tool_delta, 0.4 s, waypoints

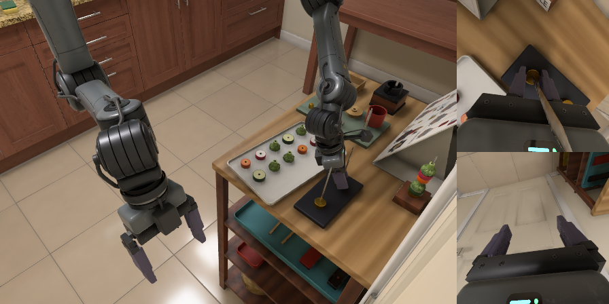R -89 527 287, 23 94 -24, 72 0 69, 94. L 319 722 617, 41 91 -9, -24 1 -97, 29. Base. Camera 760, 0 71 71, 100 0 0

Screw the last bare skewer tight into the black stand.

R500500500 L500501500463501578471 B500500500
